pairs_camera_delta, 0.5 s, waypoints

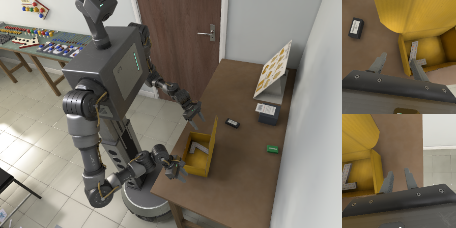R 70 325 1116, 58 66 48, -25 70 -67, 30. L 178 61 1330, 55 78 31, -64 63 -44, 66. Base. Camera 1944, -13 -67 -73

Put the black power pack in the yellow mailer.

R: position x=+0 y=+0 z=+0 | L: position x=+113 y=-63 z=+52 rotation rx=+2.0 ry=+0.8 rz=-2.4 | base forward=+0 left=+0 turn_left=+0.0
